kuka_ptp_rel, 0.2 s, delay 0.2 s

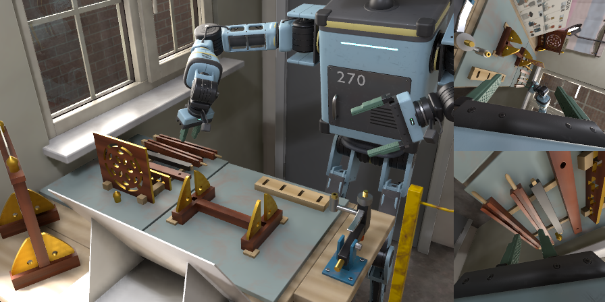R joints 99 68 -101 105 -112 97 -31, 409 -482 117, -8 -44 -89, 94 -33 8, 35. L joints 75 58 -56 118 -81 41 -107, 473 124 309, 37 -84 -41, 16 -37 91, 110. Torso joints 502. Base. Camera 1465 418 824, -71 -50 -49, -56 83 -5

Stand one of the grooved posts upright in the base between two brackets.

R: PTP_REL {A1 -1.38, A2 2.33, A3 -1.79, A4 1.88, A5 -4.62, A6 -1.77, A7 -4.38}
L: PTP_REL {A1 -0.03, A2 -0.04, A3 0.01, A4 -0.14, A5 0.10, A6 0.02, A7 -0.15}
